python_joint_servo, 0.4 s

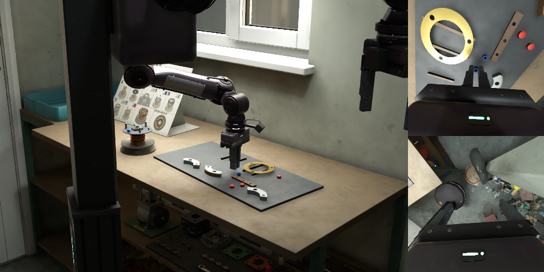R joints 147 4 125 116 31 36 148, 343 -495 1227, 0 0 -100, 0 -100 0, 110. L joints -1 24 -6 79 -59 -62 9, 392 287 835, 0 0 -100, -81 -59 0, 10. Torso joints 940. Base. Camera -236 -1201 1466, 31 90 -31, 94 -33 0
right.servo_j([2.562, 0.072, 2.179, 2.028, 0.541, 0.630, 2.587])
right.gripper.move(0.110)
left.servo_j([-0.019, 0.414, -0.105, 1.379, -1.028, -1.088, 0.157])
left.gripper.move(0.010)
torso.move(0.940)
base.move(0.000, 0.000, 0.000)

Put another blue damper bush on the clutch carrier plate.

left.servo_j([-0.021, 0.404, -0.081, 1.397, -1.073, -1.111, 0.181])
left.gripper.move(0.000)
